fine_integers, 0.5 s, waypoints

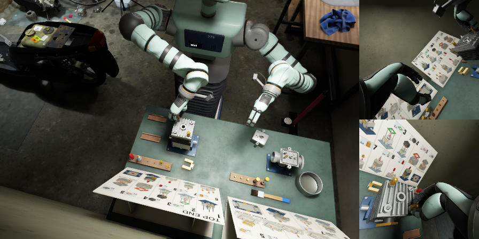R 541 -18 207, -1 0 -100, 80 -60 0, 8, tips 12 27 104, 20 47 105, 5 50 105. L 508 260 242, 41 -13 -90, -86 26 -43, 37, tips 12 -14 105, 17 -64 105, 4 -64 106. Base. Camera 933 94 969, -45 -12 -89, -24 97 -1
54081,-1766,20680,28089,14058,-145,839,1200,2742,10415,2049,4694,10529,479,4988,10479,50774,26043,24158,-16888,22734,-5240,3722,1245,-1432,10477,1719,-6408,10547,356,-6421,10554,0,0,0

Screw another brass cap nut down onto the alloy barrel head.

54100,-1779,20704,16616,26714,-58,2147,1286,2272,10415,2045,5663,10526,478,5568,10484,50784,25946,24179,-16886,22729,-5213,3776,1228,-1429,10479,1716,-6417,10545,362,-6336,10546,-9,-51,3
